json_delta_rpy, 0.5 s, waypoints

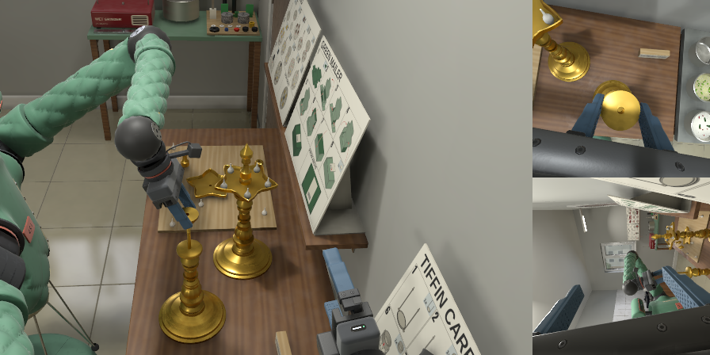R 624 -749 534, 15 99 7, 17 4 -99, 110. L 510 -325 343, 40 -15 -90, -35 -94 0, 48. Camera 338 -1176 1087, 31 74 -59, 94 -34 5

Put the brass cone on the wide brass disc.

{"right": {"position": {"x": 0.4, "y": -0.7, "z": -0.6}}, "left": {"position": {"x": 2.3, "y": 0.5, "z": -20.7}, "rotation": {"roll": 0.1, "pitch": 0.0, "yaw": 0.0}, "grip": 0.35}}
